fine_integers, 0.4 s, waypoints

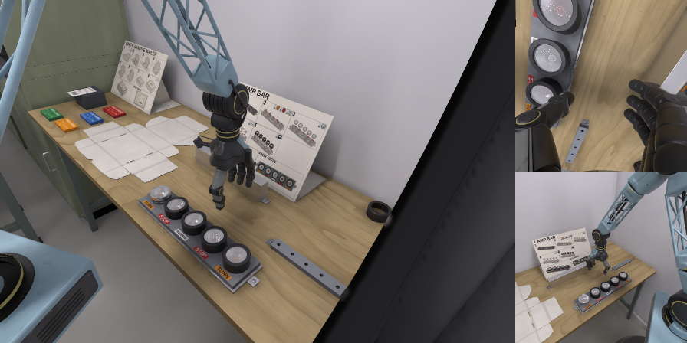R 556 -222 954, 3 -2 -100, 99 -13 3, 93, tips 0 -60 176, 30 56 178, 0 57 178, -30 56 178. Camera -55 -470 1487, 79 22 -58, 30 -95 4
55551,-22220,95422,23340,20565,151,9342,0,-5971,17554,3034,5588,17831,0,5701,17796,-3034,5647,17784

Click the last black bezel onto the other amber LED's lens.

60954,-36872,95305,19318,24012,104,9306,0,-5921,17556,3034,5602,17820,0,5671,17797,-3034,5719,17783
